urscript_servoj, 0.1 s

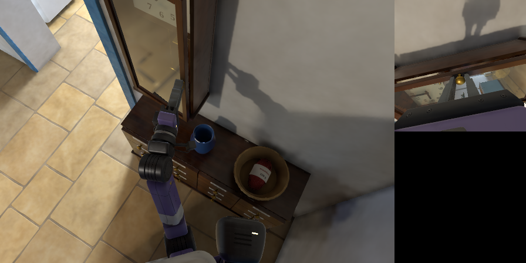R joints -88 42 -3 110 -30 -66 106, 426 713 1420, 45 89 0, 0 0 -100, 27. Torso joints 581. Camera 352 252 2191, 11 36 -92, 97 -25 2
servoj([-1.5365, 0.7312, -0.0539, 1.9114, -0.5285, -1.1455, 1.8435])
rq_move(193)
set_torso([0.581])

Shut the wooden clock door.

servoj([-1.5180, 0.7468, -0.0457, 1.8735, -0.5141, -1.1149, 1.8439])
rq_move(255)
